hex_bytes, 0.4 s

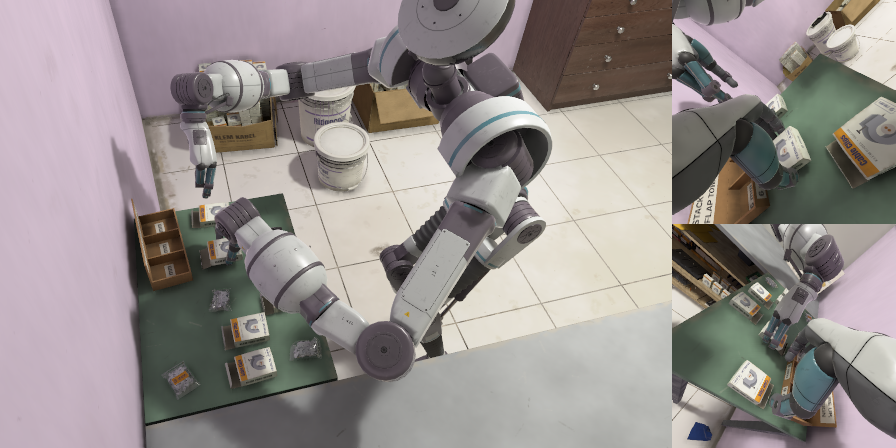R -328 1096 1129, -16 99 -4, 27 0 -96, 44, tips 21 14 150, 22 102 151, 8 54 93. L -253 1188 977, -23 97 -6, 26 0 -97, 62, tips 21 -17 153, 29 -99 154, 6 -99 154. Base. Camera 2036, 2 74 67, 100 -3 0

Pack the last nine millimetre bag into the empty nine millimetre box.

800800800800800800A258008008008008008008008008008287F78CC7FB8037F17807F88BA80E7FC78F80E7FC7BF802800800800
